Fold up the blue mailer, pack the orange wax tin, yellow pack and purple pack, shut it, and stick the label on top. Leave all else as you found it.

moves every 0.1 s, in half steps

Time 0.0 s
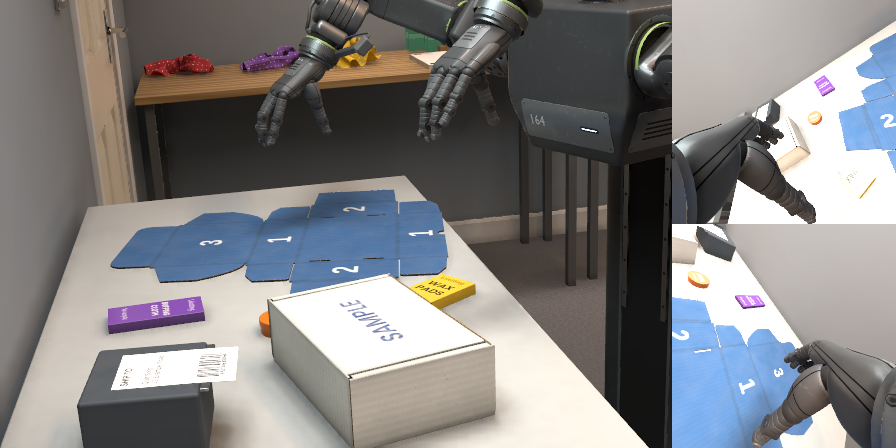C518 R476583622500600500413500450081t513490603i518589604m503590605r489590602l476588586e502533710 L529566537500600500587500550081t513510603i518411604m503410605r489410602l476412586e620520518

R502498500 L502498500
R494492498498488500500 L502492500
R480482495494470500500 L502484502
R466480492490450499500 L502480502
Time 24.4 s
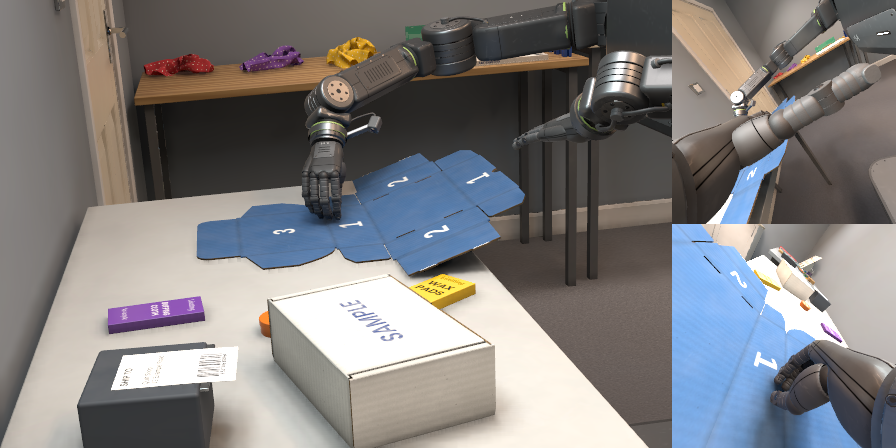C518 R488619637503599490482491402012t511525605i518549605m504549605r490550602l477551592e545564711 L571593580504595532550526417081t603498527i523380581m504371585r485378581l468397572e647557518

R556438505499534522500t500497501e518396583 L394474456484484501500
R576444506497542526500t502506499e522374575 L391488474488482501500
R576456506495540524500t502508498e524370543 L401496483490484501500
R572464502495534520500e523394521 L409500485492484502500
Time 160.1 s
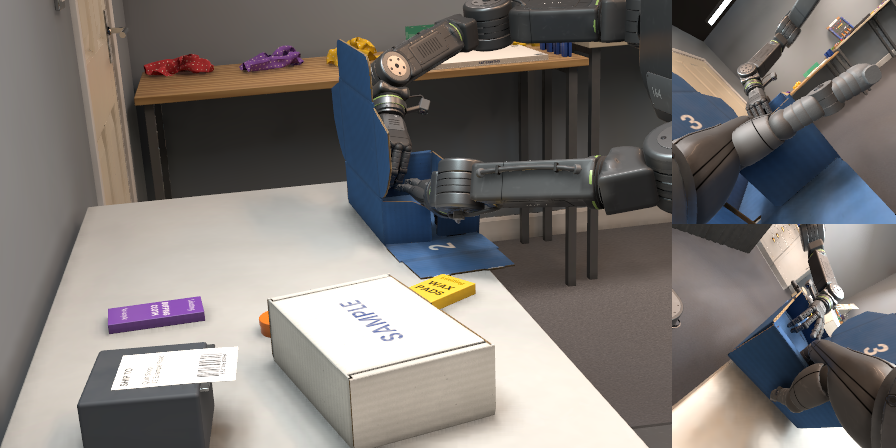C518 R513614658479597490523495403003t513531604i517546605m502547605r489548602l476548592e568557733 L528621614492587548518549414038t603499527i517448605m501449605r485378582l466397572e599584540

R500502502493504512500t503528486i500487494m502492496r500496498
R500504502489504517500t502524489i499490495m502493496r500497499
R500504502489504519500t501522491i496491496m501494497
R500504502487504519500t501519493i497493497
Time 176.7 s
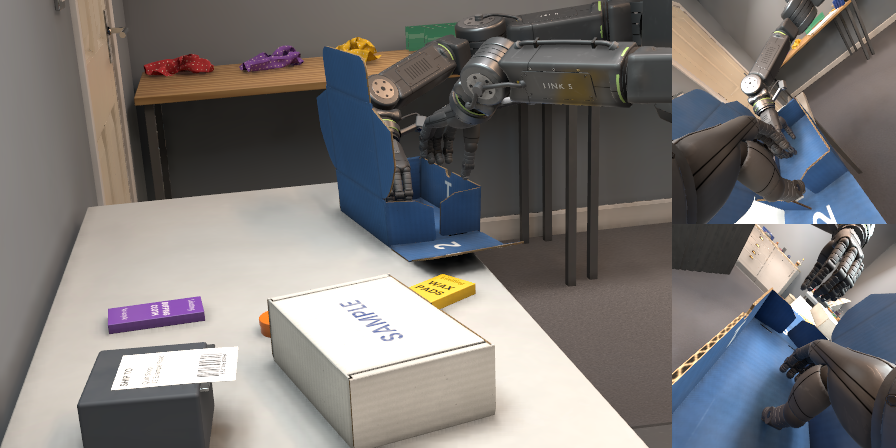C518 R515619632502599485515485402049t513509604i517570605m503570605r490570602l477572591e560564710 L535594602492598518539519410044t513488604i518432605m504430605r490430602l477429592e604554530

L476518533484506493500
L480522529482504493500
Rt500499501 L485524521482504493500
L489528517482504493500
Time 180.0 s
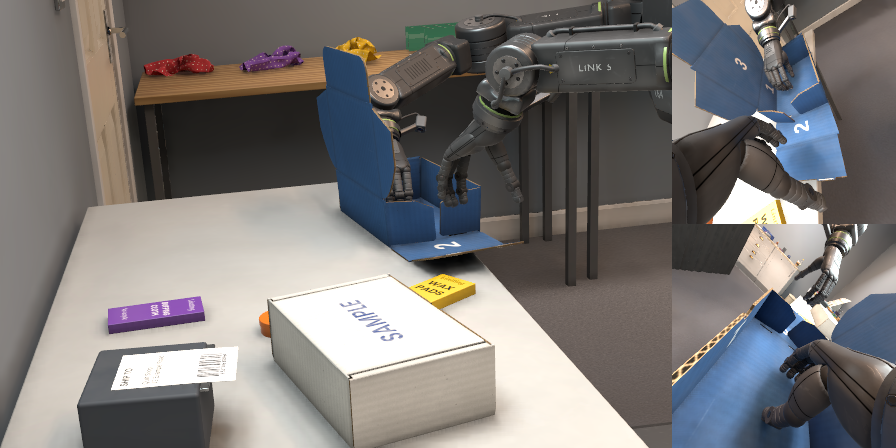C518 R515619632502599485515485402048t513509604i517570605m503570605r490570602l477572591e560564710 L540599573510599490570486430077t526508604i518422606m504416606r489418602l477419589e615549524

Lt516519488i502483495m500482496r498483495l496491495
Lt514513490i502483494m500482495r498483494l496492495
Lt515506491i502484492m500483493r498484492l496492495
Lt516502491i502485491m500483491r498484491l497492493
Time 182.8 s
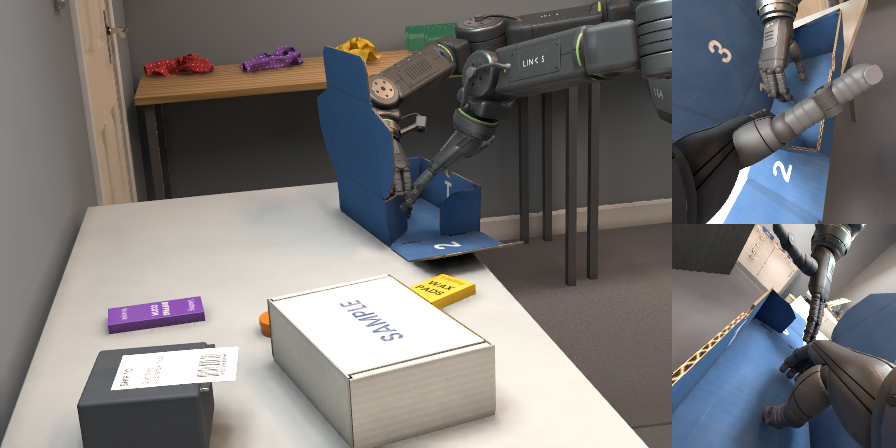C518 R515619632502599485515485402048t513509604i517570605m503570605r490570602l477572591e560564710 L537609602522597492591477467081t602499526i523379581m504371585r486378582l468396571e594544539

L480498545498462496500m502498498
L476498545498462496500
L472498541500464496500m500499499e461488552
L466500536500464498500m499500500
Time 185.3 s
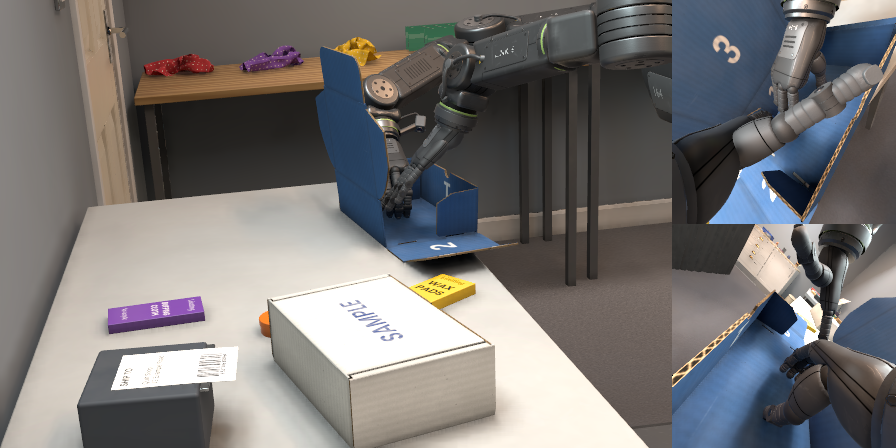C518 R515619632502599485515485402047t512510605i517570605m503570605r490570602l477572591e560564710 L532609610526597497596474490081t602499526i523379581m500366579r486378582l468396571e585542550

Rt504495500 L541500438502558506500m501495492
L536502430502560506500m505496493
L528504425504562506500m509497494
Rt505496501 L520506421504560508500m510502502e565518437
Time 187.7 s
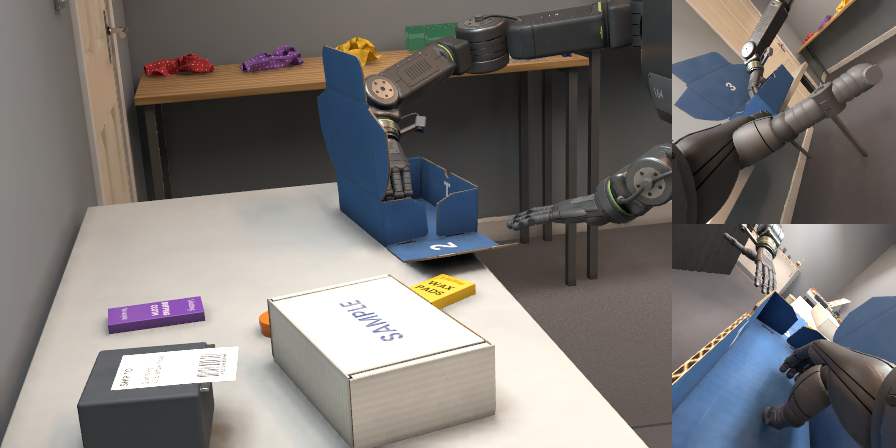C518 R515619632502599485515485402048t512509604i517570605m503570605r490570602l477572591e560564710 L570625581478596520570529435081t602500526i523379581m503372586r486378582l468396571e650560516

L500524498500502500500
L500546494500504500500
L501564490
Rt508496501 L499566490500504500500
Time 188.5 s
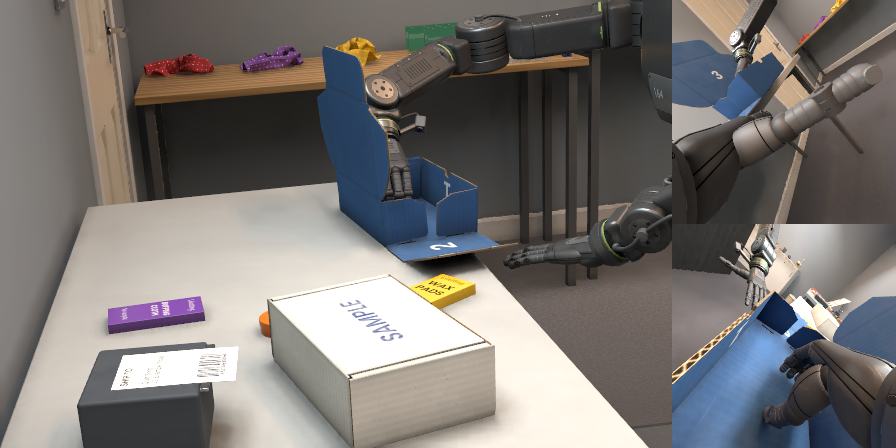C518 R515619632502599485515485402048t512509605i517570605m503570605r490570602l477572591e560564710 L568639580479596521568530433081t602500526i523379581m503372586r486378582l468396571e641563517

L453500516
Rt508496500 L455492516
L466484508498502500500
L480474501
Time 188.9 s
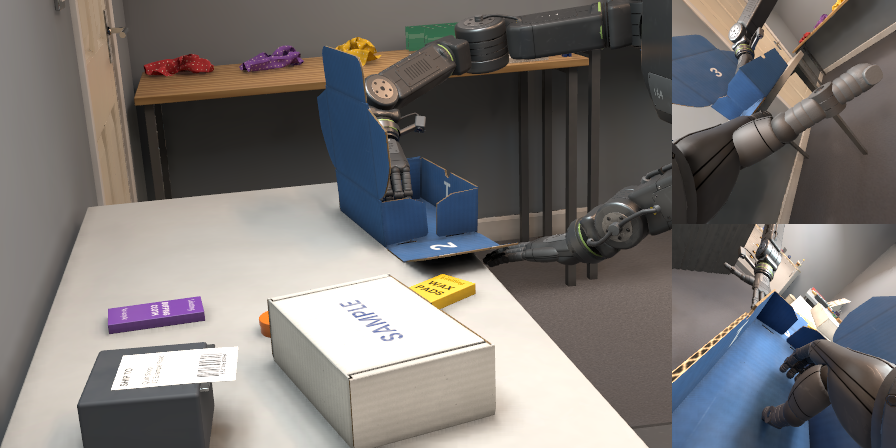C518 R515619632502599485515485402048t513509604i517570605m503570605r490570602l477572591e560564710 L561638582479596520568529433081t602500526i523379581m503372586r486378582l468396571e635565518

L490466495498504498500
L494462494498504498500m500499500
L492460496496504496500m500499500
L490460497496504496500
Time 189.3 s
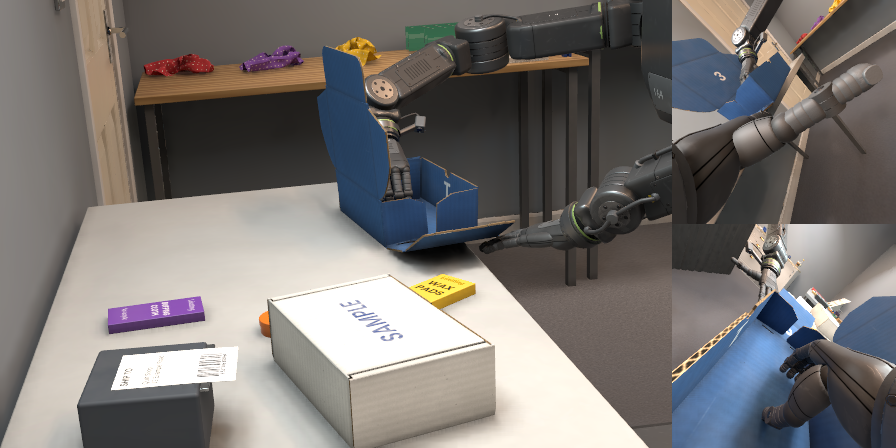C518 R515619632502599485515485402048t513509604i517570605m503570605r490570602l477572591e560564710 L560632581481596519567527431081t602500526i523379581m504372587r486378582l468396571e636562517

L488462497496506496500m500499498
L488464497m500496495
L490474499498504498500m500495493
hold
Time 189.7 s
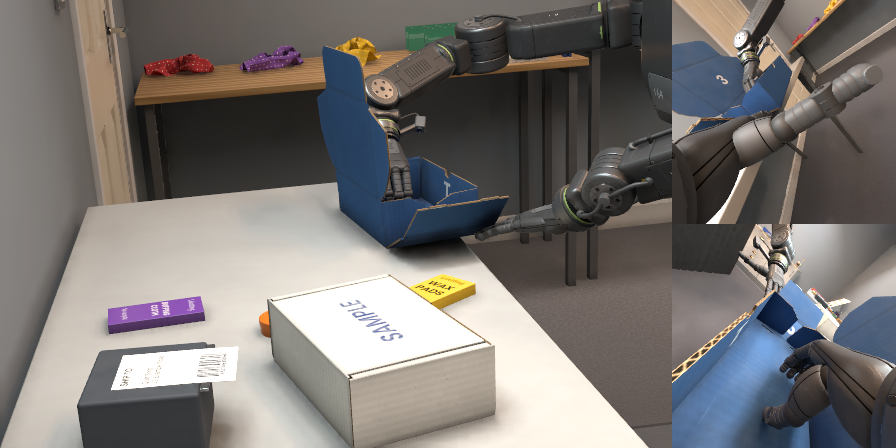C518 R515619632502599485515485402048t513509604i517570605m503570605r490570602l477572591e560564710 L558627580484597518566524429081t602500526i524380582m504371586r486378582l468396571e636561517

L498492502i497499499m499495493
Li496499498
Li494498497
Li494498497m498495493
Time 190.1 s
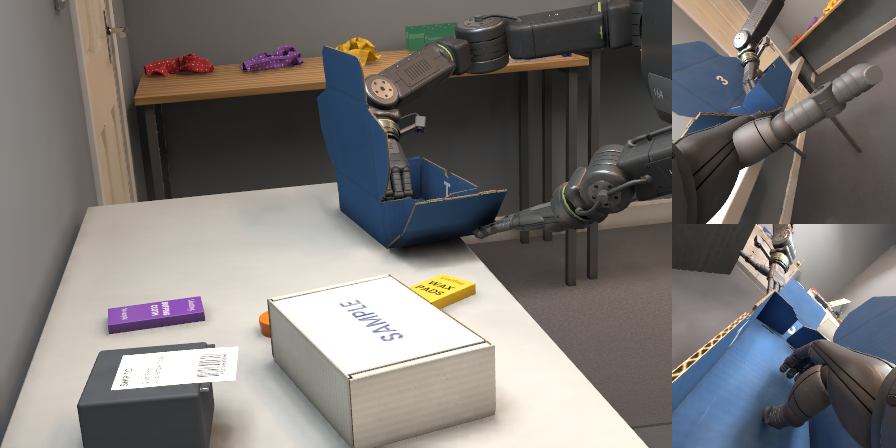C518 R515619632502599485515485402048t513509604i517570605m503570605r490570602l477572591e560564710 L558627580484597518566524428081t602500526i520380581m504370585r486378582l468396571e636561517

Rt508497500 Li497497497m498495493
Li501498498m499495493
Li505499499m500495492
Rt508497501 Li508501502
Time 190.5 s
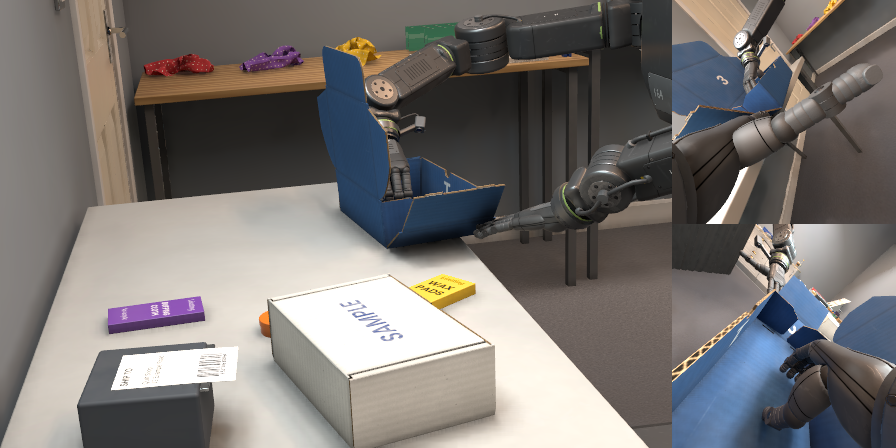C518 R515619632502599485515485402048t513509604i517570605m503570605r490570602l477572591e560564710 L558627580484597518566524429081t602500526i521378579m503368582r486378582l468396571e636561517

L496494502500502500500i504502502m501496492
L486480503498508500500i500502502m502495492
Rt508497501 L476466507498514500500m503495492
L465460510500520502500
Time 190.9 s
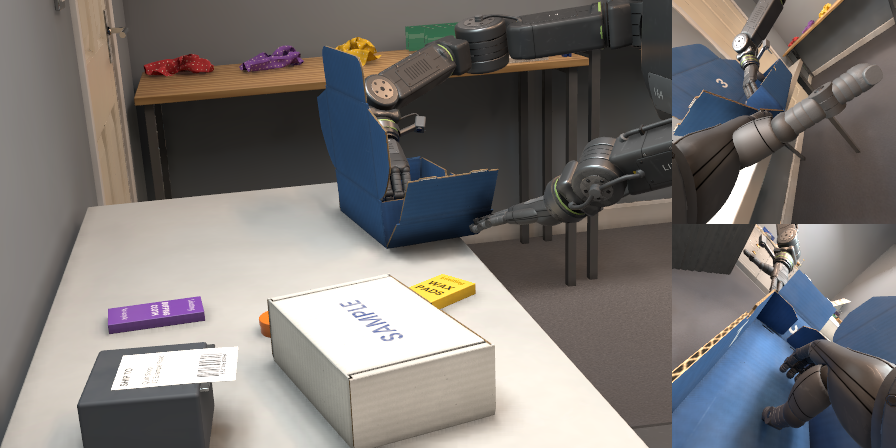C518 R515619632502599485515485402048t513509604i517570605m503570605r490570602l477572591e560564710 L556624580486597518562523425081t602500526i523380581m506368582r486378582l468396571e634561517

L459464514504524502500m500495492
L457472518506526504500m497495492
L455478522508524504500m495496492
Rt508498501 L453482526508522504500m494497494
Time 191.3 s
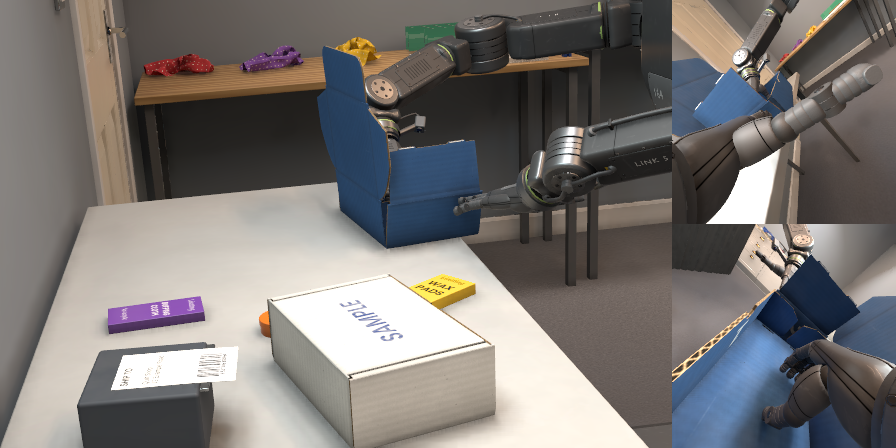C518 R515619632502599485515485402048t513509604i517570605m503570605r490570602l477572591e560564710 L549619583487596523551526418081t602499526i523380581m503365577r486378582l468396571e627561519

L455482524508520504500m495499497
L465474518506516504500m498499498
L477466513504510502500m502499498
L483458511502506502500m506498497
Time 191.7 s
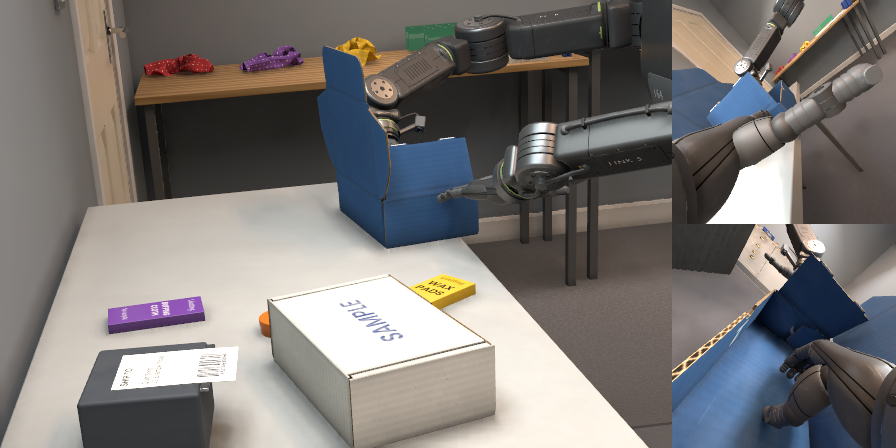C518 R515619632502599485515485402048t513509605i517570605m503570605r490570602l477572591e560564710 L544615586487596527543529415081t602499526i523380581m501372587r486378582l468396571e621562521

L485454517502504502500m508495493
L485454525504504502500m508495493
L484458533504504502500m506495493e478486509
L482462539504504502500m501494493e469482512
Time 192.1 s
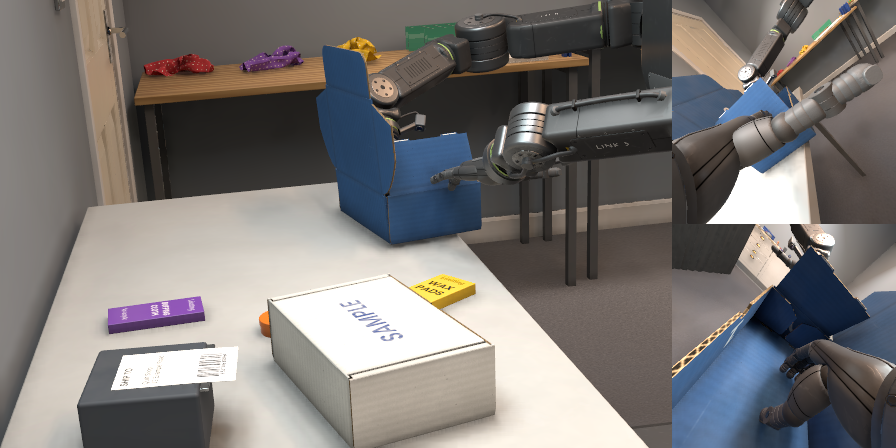C518 R515618632502599486515486402052t515506605i517570605m503570605r490570602l477572591e560564710 L541609589488595527541530414081t602499526i523380581m510385598r486378582l468396571e618561522

Rt506500500 L480466541502504502500m495488489e467482514
Rt503502500 L480476541500504500500m488487485e469492514
Rt502503500 L482482535500504500500m486488484e473496513
L489490523m486491486
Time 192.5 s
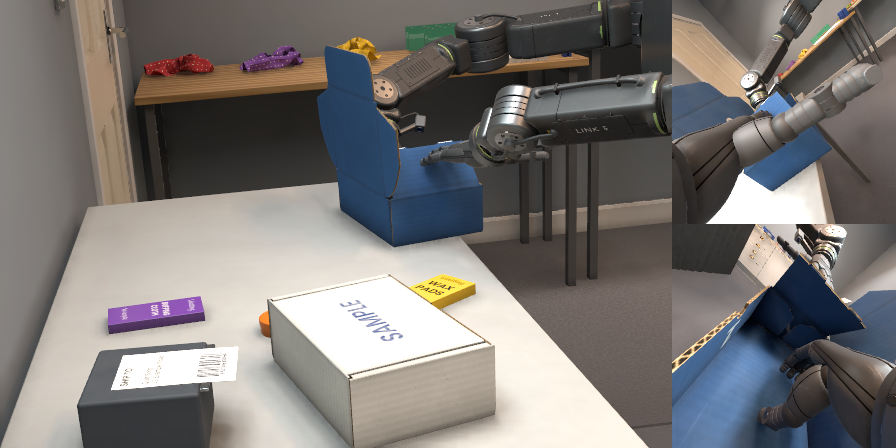C518 R515619632502599486515485402051t516506604i517570605m503570605r490570602l477572591e560564710 L538604595488595528538531413081t602499526i523380581m498365577r486378582l468396571e613558524

Rt501503501 Lm492497494
Rt500504501 Lm502504507
Lm514510515
Rt499505501 Lm514511515
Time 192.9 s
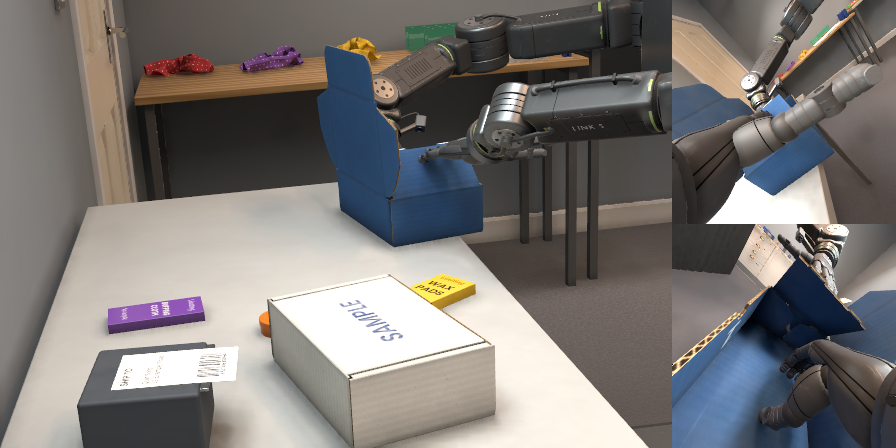C518 R515619632502599486515485402051t516506604i517570605m503570605r490570602l477572591e560564710 L538604596488595529538531413081t602499526i523380581m500369583r485378582l468396571e612558525

Lm514512513
Rt498506501 Lm513511510
Lm509508506
Rt498507500 L498504500m502501500
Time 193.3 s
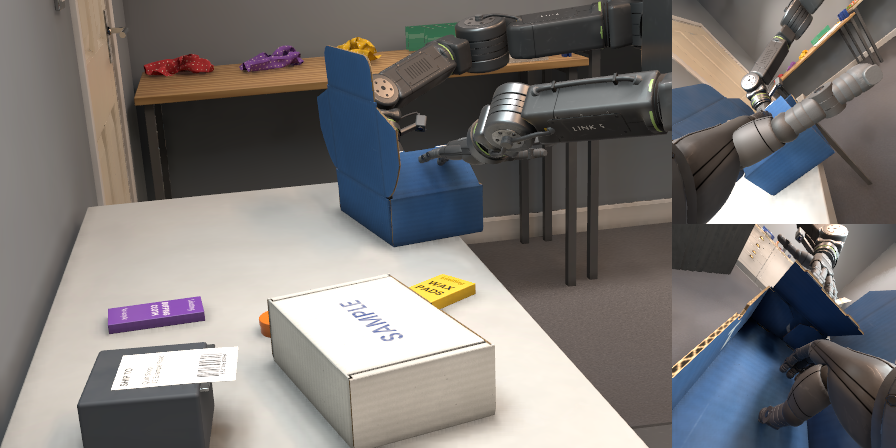C518 R515619632502599486515485402051t515507605i517570605m503570605r490570602l477572591e560564710 L538604596488595529538531413081t602499526i523380581m513379593r486378582l468396571e612558525

Rt497507500 Lm491493492
Rt497508500 Lm486490489
Lm486488485
Rt496508500 Lm486491487
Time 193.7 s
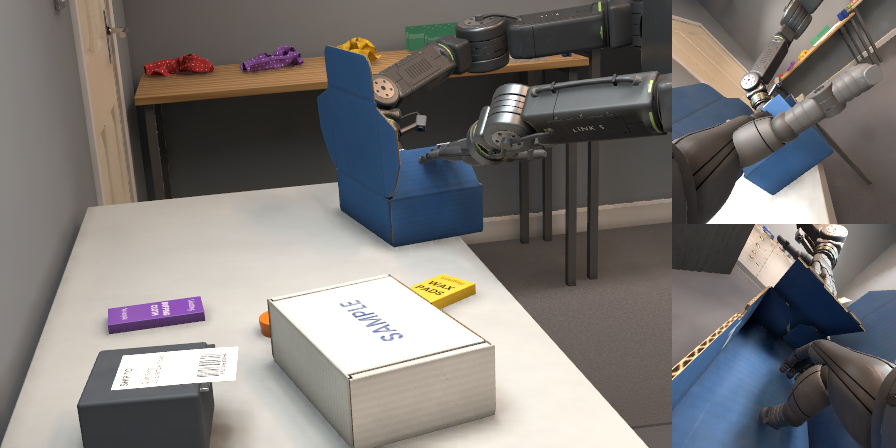C518 R515619632502599486515486402050t515507605i517570605m503570605r490570602l477572591e560564710 L538604596488595529538531413081t602499526i523380581m500368580r486378582l468396571e612558525

Lm489497494
Rt495509499 Lm497503505
Lm508504508
Lt499503509i498507508m513512517r501511509l502504505
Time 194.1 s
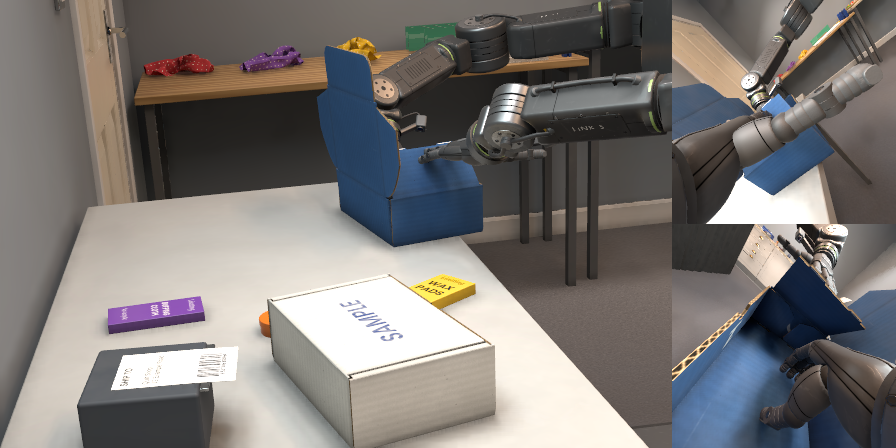C518 R515619632502599486514486402050t514507604i517570605m503570605r490570602l477572591e560564710 L538604596488595529538531413081t602499526i523380581m497367580r486378582l468396571e612558525

R502520498490498499500t495509500 L498496506t487510536i495542524m509548527r504539520l508520517
R500520498486498499500t494509500 L497492512496500498500t467513557i495549523m504554523r504542518l508524518
R500518500484498497500t494510500 L495486516494500498500t442509561
R500518500482500497500 L493486518492500498500t423493546i499514503r501516502
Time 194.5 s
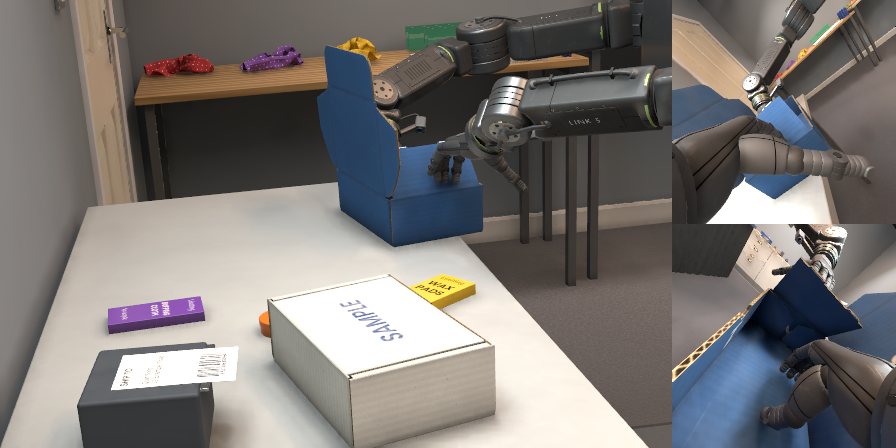C518 R515619633503598482515482403050t514508604i517570605m503570605r490570602l477572591e561565711 L537602598488596527538529412076t563512590i518427605m503420605r490420602l476419589e611557525

R500518500482500497500t493511500 L493486520494500498500t438487524i500506500m500508500l501507503
R500518498482500499500 L493484520494498498500m500505500r500505500l501508502
R502520498482498499500 L493484520494498498500t487489501m500505500r500505500
R502520498482498499500t492510500 L493484520494498498500t497496500m500501500r500505500
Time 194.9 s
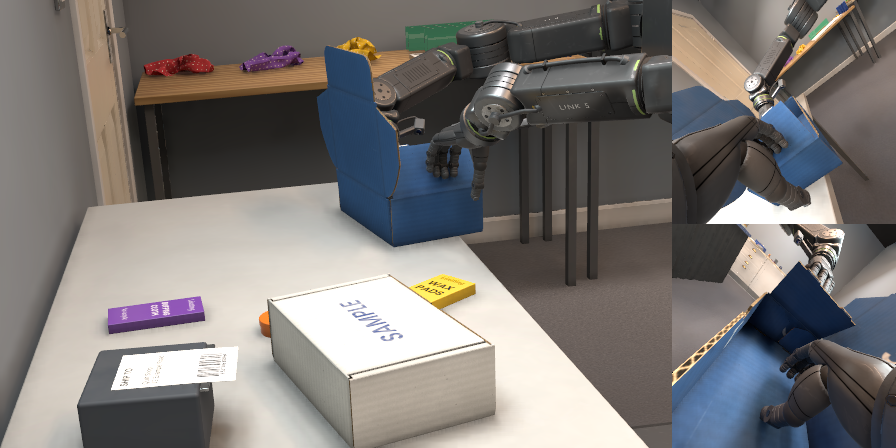C518 R515618633504597475514475404049t514509605i517570605m503570605r490570602l477572591e561568713 L536600601489597523539526412055t513497605i518430605m503429605r490427602l477428592e608555527

R502520496482498497500 L493484520494500496500t500486501i500508500m500504500
R500520496482500497500t492510499 L493484518t501471496i500515498m500509498
Rt494505499 L493484518494500498500t503458489i499522496m500512498
R502516498490500499500t496500500 L495484520494500498500t499504499i500494500m500498500r500501500l500501500
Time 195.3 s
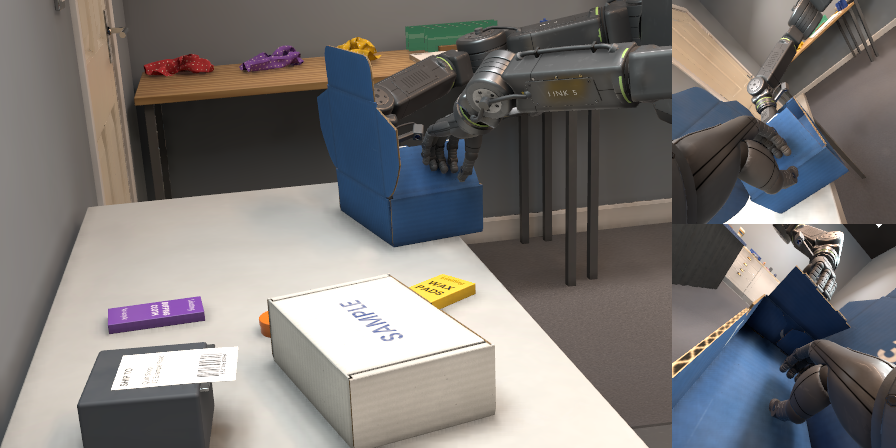C518 R515619633505595468514468406036t509521603i517570605m503570605r490570602l477572591e562571714 L535597604491597521540522411009t514465600i517448603m504439604r490431602l477428592e605552529

Rt497495501 L493490520492502498500t499519502i500486502m500492502r500499500l500499500
Rt499491501 L489498521488504495500
R502512498t501488502 L483506523484504493500m500493501r500499500l500499500
Rt502486502 L481508525482506493500i500495500m500496500
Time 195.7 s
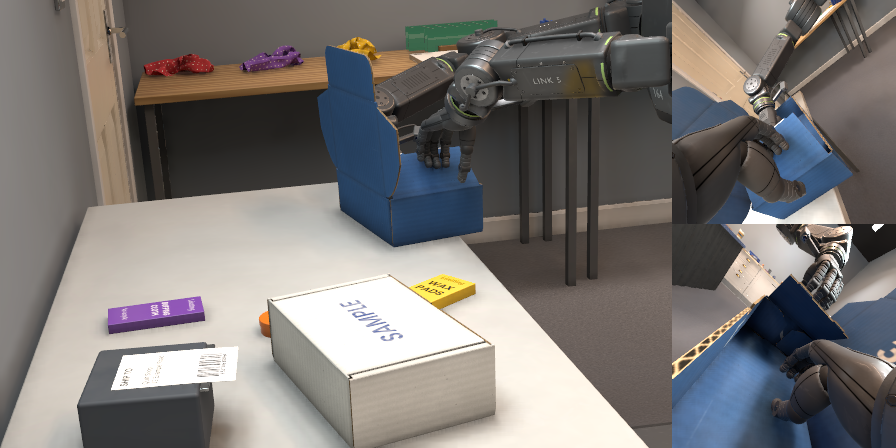C518 R515619633504594467514467407036t508521603i517570605m503570605r490570602l477572591e562571715 L533596607494599514539515409046t513490605i517433605m504431605r490429602l477427592e601550532

Rt503484502 L483514521482504493500e460480536
Rt504482501 L485520517482504493500i500495500e466484532
Rt505480501 L489524515484504493500e468484532
Rt506478501 L491526514484504493500e470492531
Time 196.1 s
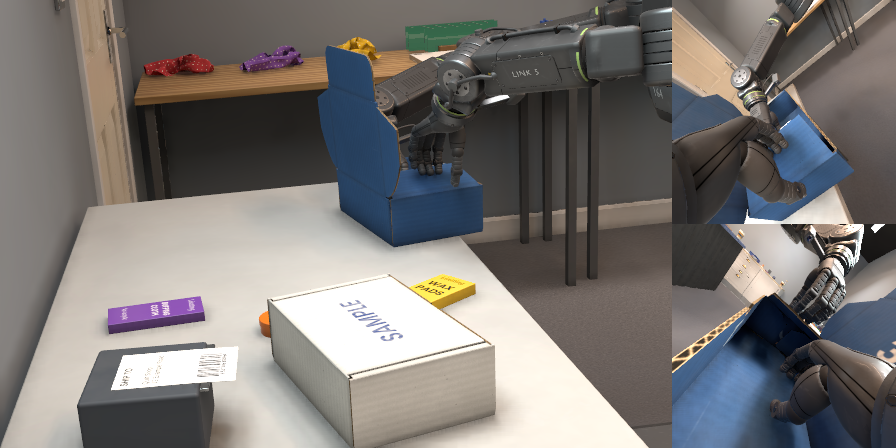C518 R515618632504594467515466407038t508519603i517570605m503570605r490570602l477572591e562571715 L531600609499600505537505407049t513491605i518430605m504429605r490429602l477428592e595547538

Rt507477501 L493532512486502495500
Rt508475500 L496536508
Rt509474500 L498542504492500498500
Rt510473499 L500542504i500502500
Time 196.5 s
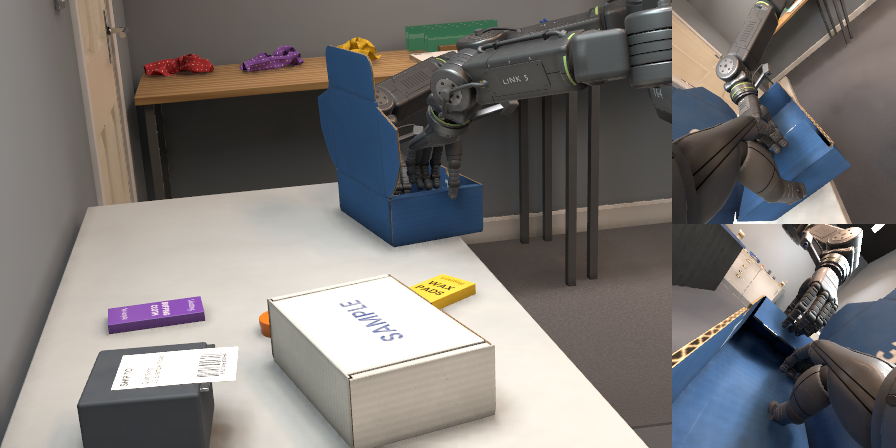C518 R515618632504594467515466407040t510517603i517570605m503570605r490570602l477572591e562571714 L530604610500600500536500407050t513491605i517428605m504429605r490429602l477428592e592547541

Rt510473499 L500544502494500498500m499499501
Rt510474498 L500544502
L500534502m499501501
Rt509477498 L500520502m500502500
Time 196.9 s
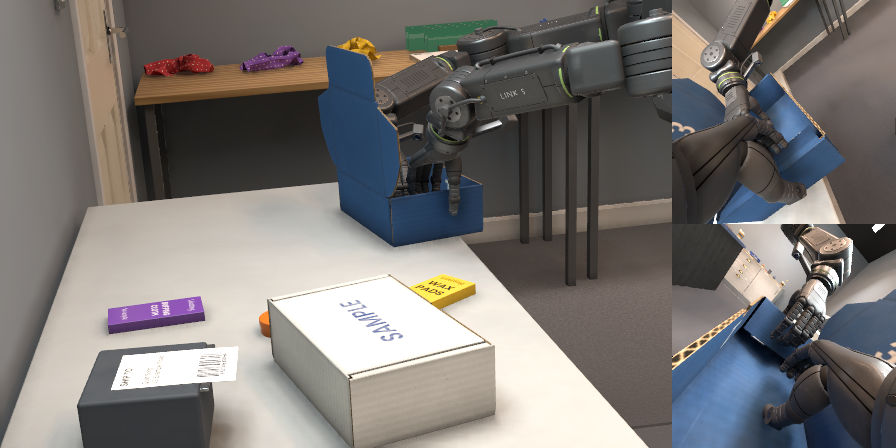C518 R515618632504594467515467407047t514511604i517570605m503570605r490570602l477572591e562571714 L530611610501600498536497407050t513491605i517430605m503428606r490429602l477428592e591550542

hold
Rt507480497
Rt506482497 Li500501500m501502500
Rt505485498
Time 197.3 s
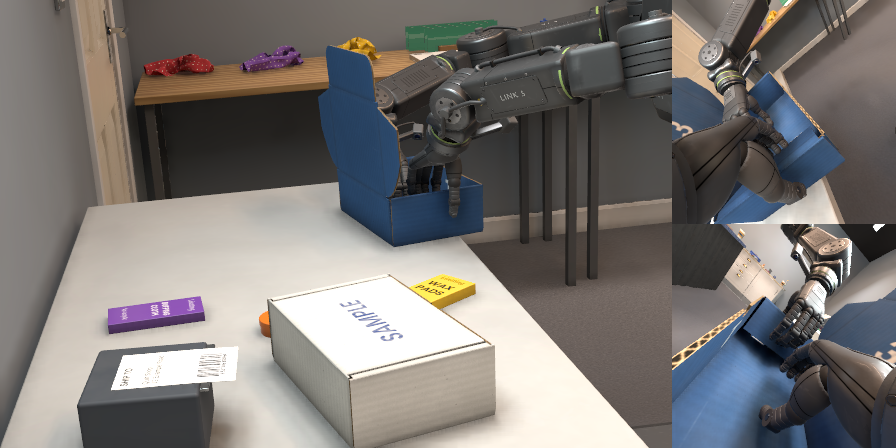C518 R515618632504594468515467407049t516508603i517570605m503570605r490570602l477572591e562571714 L530612610501600497536497407049t513491605i517430605m503429605r490429602l477428592e590550542

Rt504488498
Rt503490499 Lm500502500
Rt502490499 L500504498498500502500t500496500m500501500r500504500l500504500
Rt499490499 L498508494500500508500t500490500r500510500l500510500
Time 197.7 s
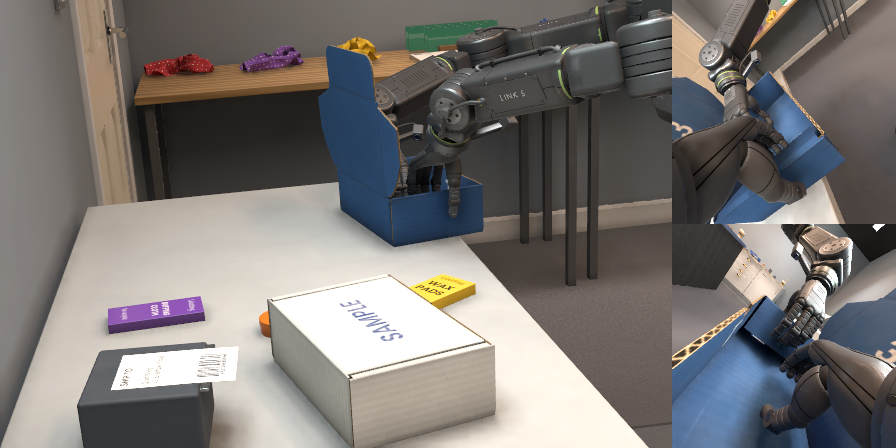C518 R515618633504595468515467407048t516509601i517570605m503570605r490570602l477572591e562571715 L530612610501600497536497407047t513490605i517430605m503429605r490431602l477430592e590550542

Rt498489500 L495512488499500514500t500493500i500504500m500502500r500505500l500505500
Rt499489500 L493516486501500518500r500501500l500502500
Rt500489500 L491516484499500520500t500495499i500507500m500505500r500502500l500502500
L491518484501500520500t500495499r500501500e513502487
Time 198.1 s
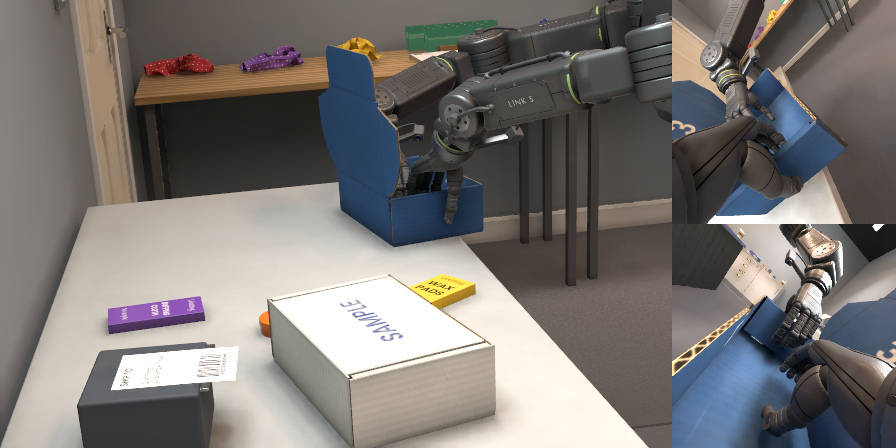C518 R515618633504594467514467407049t515509601i517570605m503570605r490570602l477572591e562571715 L529614609492600497536500407039t513483605i518432605m503431606r490434602l477434592e592551540

Rt501489501 L491516482499498520500t500495499i500507499m500505499l500504500
Rt501490501 L493516482501498520500t500496499i500506499m500504499r500501500l500503500
L495514486499500516500t500497499i500506499m500504499l500503500
Rt499490501 L497510490499500510500t500497500m500503500
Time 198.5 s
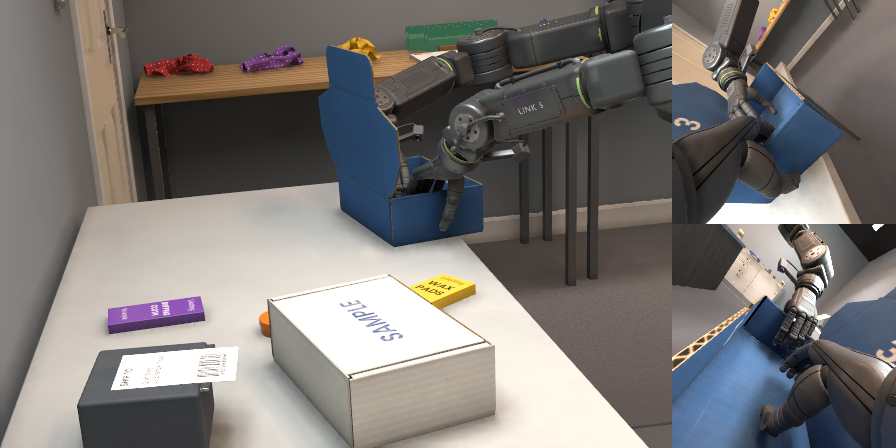C518 R515618633505594467514467407049t516508600i517570605m503570605r490570602l477572591e562571715 L528617606480598497536505407029t513478603i518437605m503436605r490436602l477439592e595551538

Rt498490501 Lt500496500i499506500m500503500r500502500l500502500
L498504496500500502500t500496500
Lt500496499i499507499m500504499
Lt500496499i500508499r500502499
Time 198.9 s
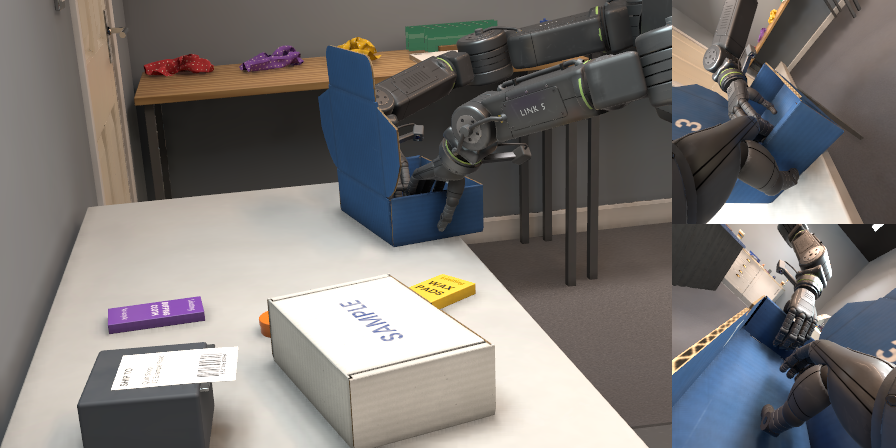C518 R515618633505594467514467407049t516509601i517570605m503570605r490570602l477572591e562571714 L527617606479598498536506407024t513474603i518437605m504437605r490437602l477441592e595552537

Rt498490501 Lt501493498i500510498m500506499l500503500
Lt501493498i500511498r500502500
Rt497490500 Lt501492497i499511498m500506499
L498504494t501491497i499511498
L498504492498498502500t501490497m500506499r500502500
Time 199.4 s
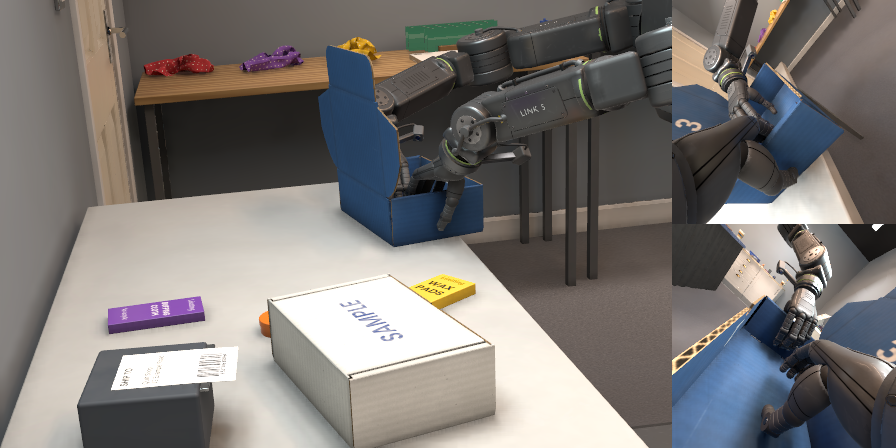C518 R515619633505594467514467407049t515509600i517570605m503570605r490570602l477572591e562571714 L527617606478598498535506407021t513473603i518439605m504439605r490439602l477443592e595552537

Rt496490501 L499504488t501489497i499512498r500503499
Lt501488496l500502500
Lt501487495i499514497m500507498
Lt501486495m500508498
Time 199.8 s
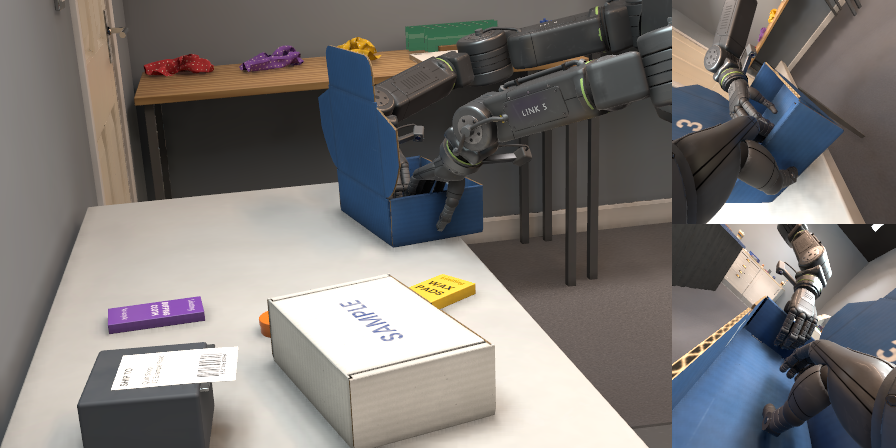C518 R515619633505594467514467407047t515510600i517570605m503570605r490570602l477572591e562571714 L527617605477597497536506407021t513472603i517438605m504438605r490439602l476443592e596552537

Li500515496l501502499
Rt496489501 L500500494t502485494i500516496
L500496494t502484493m500509498
L500492494t502482493i499516496r500503499
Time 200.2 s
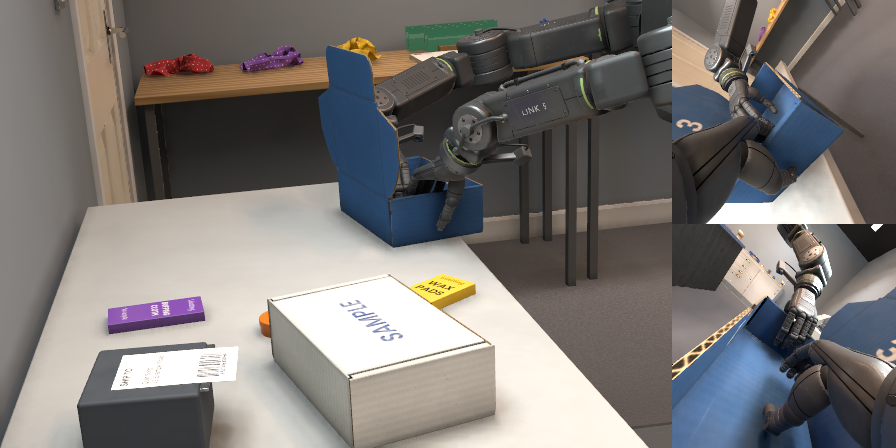C518 R515619633505594467514467407047t515511600i517570605m503570605r490570602l477572591e562571714 L527617605478597497536505407020t513472603i518439605m503439605r490439602l477443591e596552537

L500490494
L500486496t502478491i499519495m500511497l500501500
L500484498t503477490i499520495m500511497r500503500
L500484498500500502500t503476488i499520494m500512496
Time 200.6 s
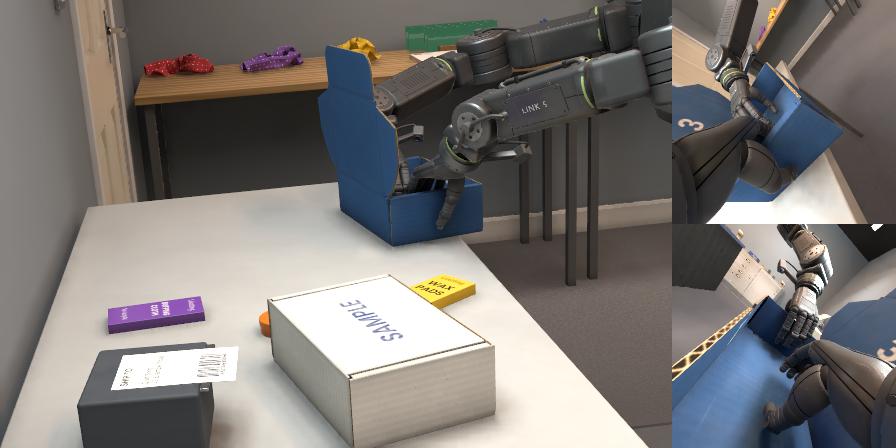C518 R515619632505594467514467407046t515512600i517570605m503570605r490570602l477572591e562571715 L527616604478597497536505407016t513471603i518442605m503441605r490441601l477444591e596551536

Rt495487501 Lt503475488i499519494m500511497r500503500l500502500
Lt503474487i499518494m501510497r500503500
Lt503474486i499517494m501509497r500503500
Lt504473485i499515494m500508497r500503500l500501500
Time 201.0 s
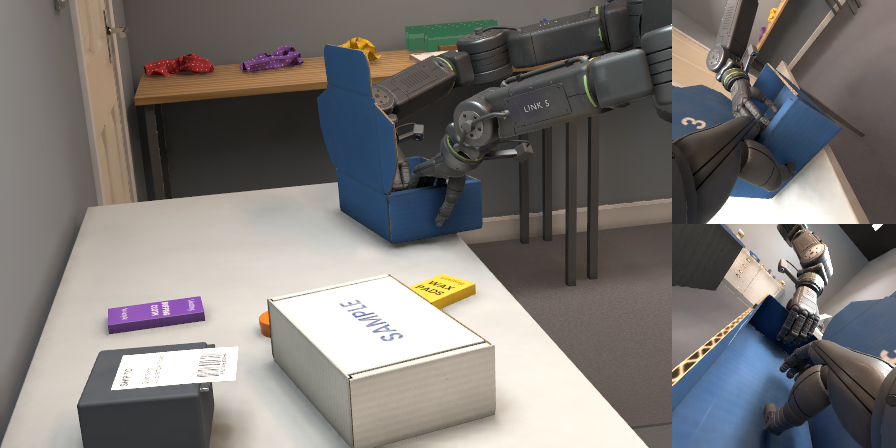C518 R515618632505594467514467407046t514511600i517570605m503570605r490570602l477572591e562571715 L527615603477597497536505407004t513466602i517450604m504449604r490445601l477445591e597551536

L500494506t504473484i500515494m500508497r500503499l500501500
Lt504472483i500516494r500503499
Lt504470482i500517494m501509497r500503499l500501500
L500494504500500502500t503474486i498514495m500507498r500502500
L500496504500498508500t502479490i498511496m500505498r500500501
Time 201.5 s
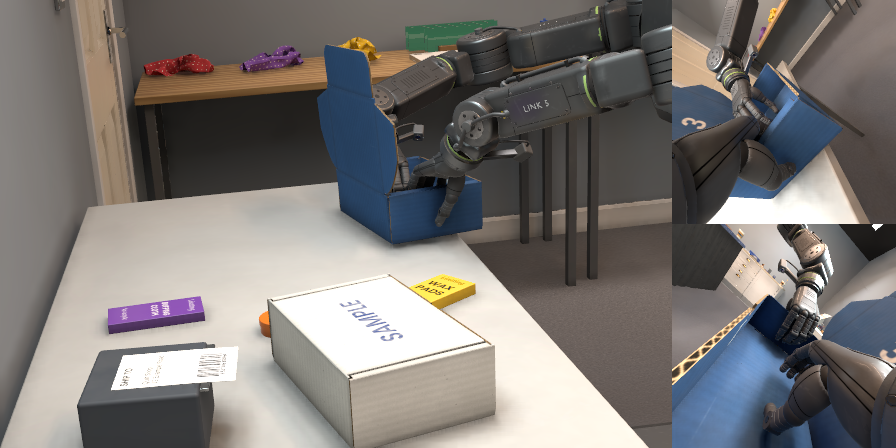C518 R515618632505594468514467407046t514511600i517570605m503570605r490570602l477572591e562571715 L527615603477597497536505407004t514467602i520451605m504449604r490448601l477446591e596551536

L500500504499498516500t501484493i497508497m500504499
L500500502499498520500t501487495i499506498m500503499
L500502502499498522500t501488495i500505498m500502499r500501500
L500502502497498522500t501490496i500504499e506490496
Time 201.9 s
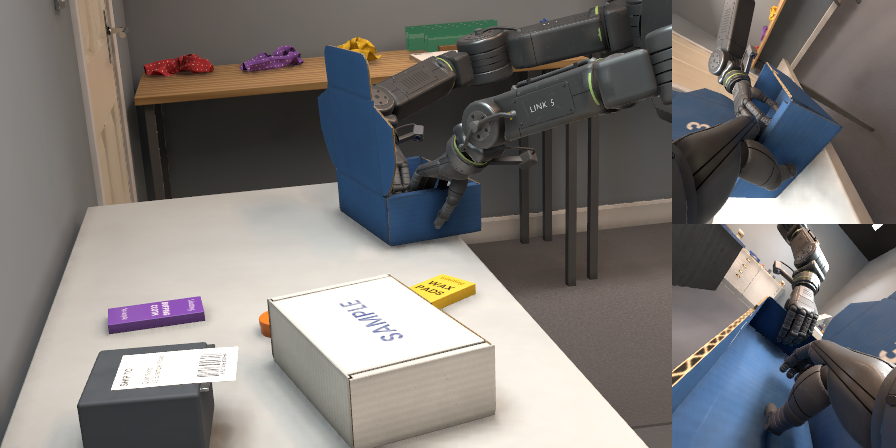C518 R515618632505594467514467407046t513511600i517570605m503570605r490570602l477572591e562571715 L527615603468595496536508407005t513468603i517450605m504449605r490447602l477446591e598550535

L500504502497498522500i500503499m500502499
L500502500499498522500t500490496
Rt498488501 L502502500499498520500i499504499
L502504500499498520500t500490497m500503499
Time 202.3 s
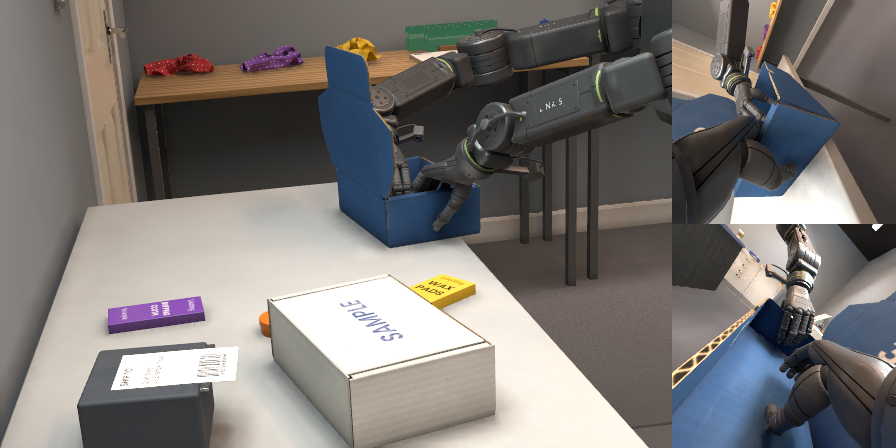C518 R515619632505594467514467407046t513511600i517570605m503570605r490570602l477572591e562571715 L526616603457590494536512407006t514468603i518450605m504448605r490447602l477445592e599551533

L500506500499498518500t500491497
L500510500499498514500i500503499r500502499l501501500
L498514500
L498518502t500492497
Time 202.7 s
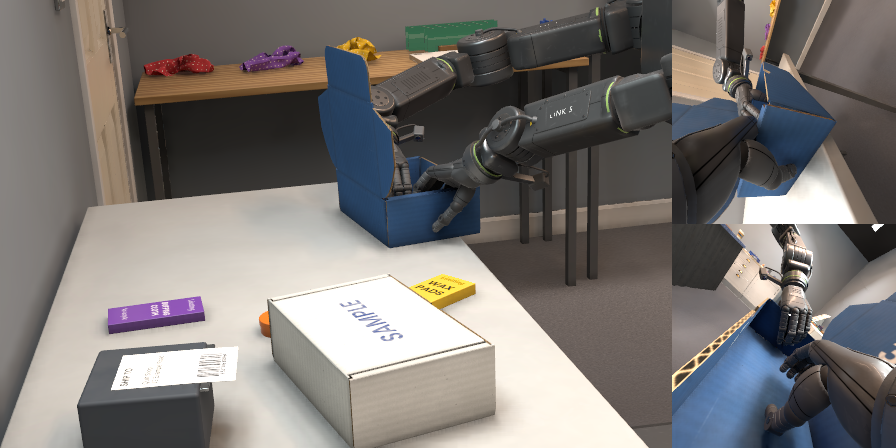C518 R515619632505594467514467407046t512511600i517570605m503570605r490570602l477572591e562571715 L526617603449586494536514408006t513468603i517450605m504449605r489447602l477445592e601557532

Rt499488501 L498520502l500501500
L498522504r500501500
Rt500488501 L496522504
L496524504t503491498
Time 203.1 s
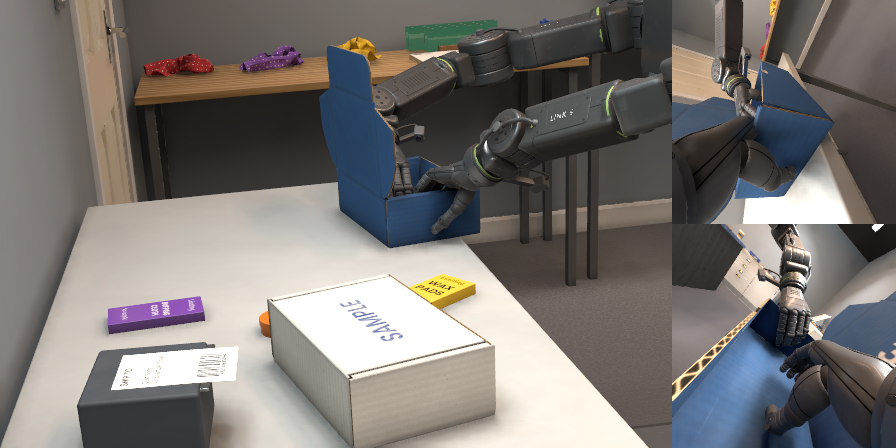C518 R515618632504594467514467407046t512511600i517570605m503570605r490570602l477572591e562572714 L526618604449586493536514408006t511469603i517452605m504450605r489447602l477445592e601558532

Rt501488501 L496526506i500504498r500501500
L496526506t503490497l500501500
L494526506i500503499
Lr500501500
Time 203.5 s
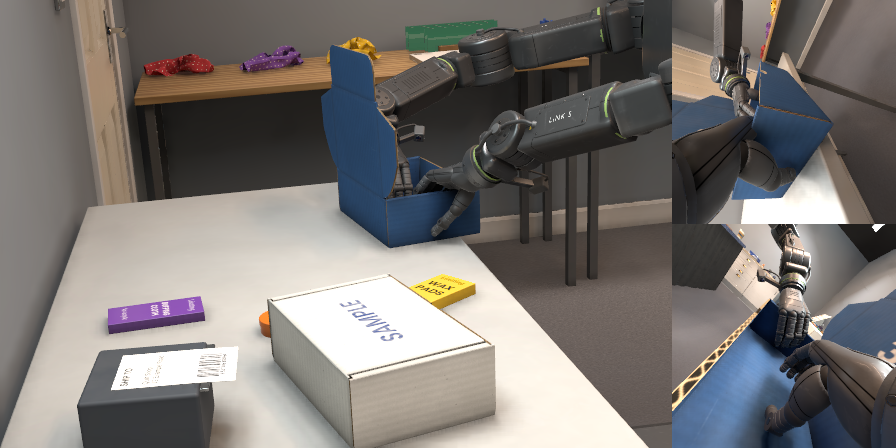C518 R515618632504594467514467407047t512510601i517570605m503570605r490570602l477572591e562572714 L526618604450586494536515408006t510471604i517454604m504451604r489448602l477446592e600558532

Rt502488500 Lm500501500l500501500
hold
Lr500501500
Rt503489501 Ll500501500
hold
Lr500501500
Lt504490498
Rt503488501 L492516500496502502500t502496499i500501500
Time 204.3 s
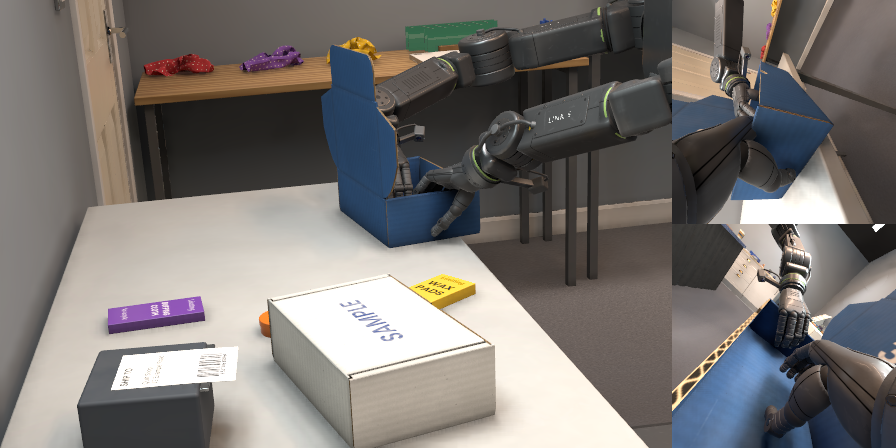C518 R515618632504594467515467407047t512510600i517570605m503570605r490570602l477572591e562572714 L526618604450586494536515408006t509472604i517454604m504452604r489450602l477447592e600558533

L488506495496504502500t500501500i500499500m500499500r500499500l500499500e496488502
Re502504500 L486494491496506502500r500498500l500498500e494472504
Rt503488501 L485484489498506502500t500501500i500497500m500497500r500497500l500497500e494458508
L488476491498506494500t500502500i500497500m500497500r500497500l500497500e491444512
